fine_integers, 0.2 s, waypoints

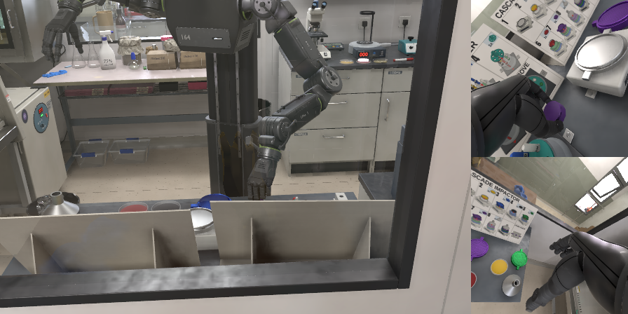R 530 -203 464, 0 0 -100, 100 0 0, 81, tips 13 -10 103, 18 89 104, 3 90 105, -11 90 102, -24 88 86. L 493 323 89, 0 1 -100, -100 7 0, 18, tips 13 -18 104, 13 -60 105, 6 -36 57, -8 -34 51, -17 -33 46. Base. Camera 1489 696 718, -83 -36 -42, -39 92 -3
53045,-20308,46427,-22211,-22188,28,8060,1253,-1035,10329,1775,8899,10427,330,8962,10528,-1055,8990,10218,-2367,8784,8576,49268,32306,8941,-21356,22970,32,1781,1271,-1762,10439,1277,-5964,10533,572,-3642,5668,-801,-3387,5120,-1710,-3278,4637,0,0,0

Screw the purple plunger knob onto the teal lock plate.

53062,-20290,46430,-22223,-22197,20,8060,1252,-1034,10330,1776,8898,10428,330,8961,10529,-1056,8989,10218,-2367,8783,8577,47431,37532,13118,-22243,22127,43,323,1386,-3307,10064,1474,-4361,10132,572,-3643,5452,-803,-3389,4951,-1716,-3276,4508,-2,1,0
